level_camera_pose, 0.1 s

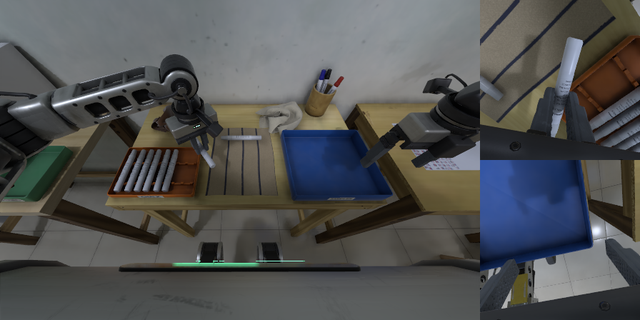R 347 303 199, 0 100 0, 100 0 0, 110. L -113 370 291, 0 100 0, -83 0 -56, 16. Base. Head 0 56. Camera 441, 0 83 56, 100 0 0
R587576300500600500600500500110 L472593323500600500417500444016 B500500500 E500500

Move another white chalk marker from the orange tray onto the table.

L478592326501600500427500431012 E499499
